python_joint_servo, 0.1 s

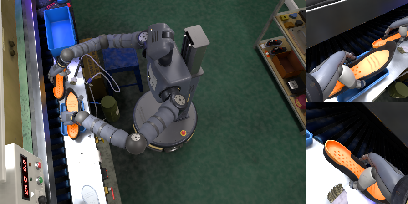R joints 60 35 -39 92 42 -89 35, 647 -232 778, -1 5 -100, 100 -4 -1, 63, tips 15 9 124, 21 87 126, 4 86 126, -12 99 122, -28 106 101. L joints -66 147 63 92 103 -33 46, 613 44 825, -11 -40 -91, -95 30 -2, 66, tips 15 -5 124, 21 -87 126, 4 -84 126, -12 -83 121, -27 -88 110. Torso joints 449. Base. Camera 387 716 2156, -16 -41 -90, -94 33 2
right.servo_j([1.044, 0.618, -0.674, 1.602, 0.739, -1.559, 0.619])
right.gripper.move(0.063)
right.move_thumb(0.015, 0.009, 0.124)
right.move_index(0.021, 0.087, 0.126)
right.move_middle(0.004, 0.086, 0.126)
right.move_ring(-0.012, 0.099, 0.122)
right.move_little(-0.028, 0.106, 0.101)
left.servo_j([-1.151, 2.561, 1.103, 1.599, 1.800, -0.583, 0.802])
left.gripper.move(0.066)
left.move_thumb(0.015, -0.005, 0.124)
left.move_index(0.021, -0.087, 0.126)
left.move_middle(0.004, -0.084, 0.126)
left.move_ring(-0.012, -0.083, 0.121)
left.move_little(-0.027, -0.088, 0.110)
torso.move(0.449)
base.move(0.000, 0.000, 0.000)

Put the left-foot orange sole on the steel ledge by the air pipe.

right.servo_j([1.039, 0.620, -0.674, 1.609, 0.738, -1.559, 0.623])
right.gripper.move(0.048)
right.move_thumb(0.017, 0.024, 0.123)
right.move_index(0.021, 0.076, 0.126)
right.move_middle(0.004, 0.082, 0.126)
left.servo_j([-1.151, 2.561, 1.097, 1.605, 1.792, -0.576, 0.812])
left.gripper.move(0.050)
left.move_thumb(0.016, -0.015, 0.124)
left.move_index(0.021, -0.080, 0.126)
left.move_middle(0.004, -0.081, 0.126)
left.move_little(-0.027, -0.090, 0.108)
base.move(0.000, 0.000, -0.001)
